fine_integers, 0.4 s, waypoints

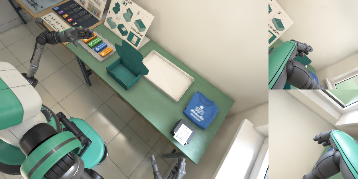R 321 -518 391, 81 59 8, 59 -81 0, 96, tips 15 -12 123, 21 106 124, 4 106 125, -13 107 122, -28 104 102. L 491 157 389, 18 -98 12, -98 -18 3, 96, tips 15 12 123, 21 -106 124, 4 -106 125, -13 -107 122, -28 -104 102. Base. Camera 196 -374 974, 39 21 -89, 66 -74 11
32107,-51842,39142,-17734,-5757,-19279,9600,1495,-1203,12306,2111,10563,12425,395,10631,12533,-1255,10667,12163,-2813,10435,10223,49114,15709,38931,12590,-10170,13829,9600,1505,1197,12309,2111,-10563,12424,398,-10617,12531,-1256,-10691,12154,-2812,-10437,10222,0,0,0

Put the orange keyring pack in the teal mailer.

31875,-51915,39215,-17709,-5759,-19305,9600,1492,-1200,12307,2112,10562,12425,393,10631,12533,-1256,10666,12164,-2814,10435,10224,48904,15648,39074,12578,-10194,13843,9600,1503,1195,12310,2112,-10563,12425,398,-10616,12531,-1257,-10692,12153,-2812,-10436,10223,3381,741,-18
